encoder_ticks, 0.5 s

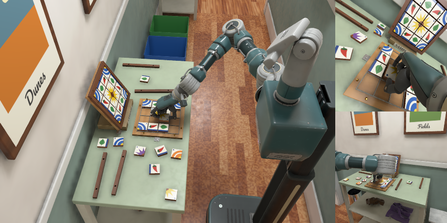R joints 80 74 -106 126 36 -49 77, 464 -211 34, 1 14 -99, 100 0 1, 25, tips 17 20 107, 16 74 107, 6 45 63, -11 43 56, -22 42 51. Torso joints 707. Base. Camera 357 698 1105, 7 -67 -74, -100 -9 0
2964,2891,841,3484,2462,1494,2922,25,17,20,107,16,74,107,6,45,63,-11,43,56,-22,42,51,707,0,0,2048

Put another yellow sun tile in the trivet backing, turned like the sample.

2925,2871,838,3488,2347,1460,2982,10,17,30,104,18,64,104,6,44,62,-11,44,55,-22,41,51,707,0,0,2048
